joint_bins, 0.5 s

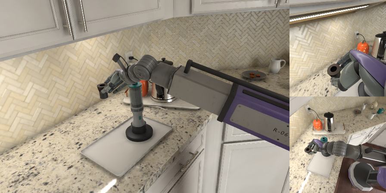R joints -29 107 145 -19 -48 86, 760 370 1191, 44 66 -61, 83 -55 0, 29, tips 15 23 122, 21 69 123, 4 65 123, -12 61 120, -27 62 108. Torso joints 624. Camera 11 668 1535, 75 -49 -45, -57 -82 -6

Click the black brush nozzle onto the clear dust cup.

156 148 106 162 114 87 39 128 128 128 128 128 128 128 128 128 128 128 128 128 128 128 128
